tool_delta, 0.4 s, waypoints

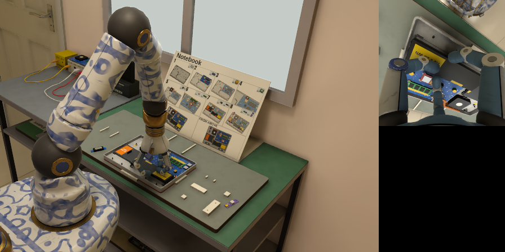R -61 775 1020, 3 100 -3, -80 4 60, 31, tips 0 -13 126, 28 4 132, -28 4 132. Base. Camera 812, 3 50 86, 100 -7 0

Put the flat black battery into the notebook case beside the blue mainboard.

R499502504500500500485t500500501i473497484m527497484 B500500500
